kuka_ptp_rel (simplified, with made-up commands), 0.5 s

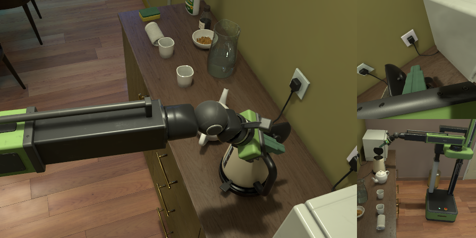R joints 87 222 0 -39 -165, 93 -940 1152, 4 -78 -63, -97 12 -20, 0. Torso joints 813. Camera -358 -583 1858, 63 -13 -77, -15 -99 4

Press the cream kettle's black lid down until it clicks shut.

PTP_REL {A1 -2.00, A2 0.9, A3 0.54, A4 0.50, A5 -0.64}
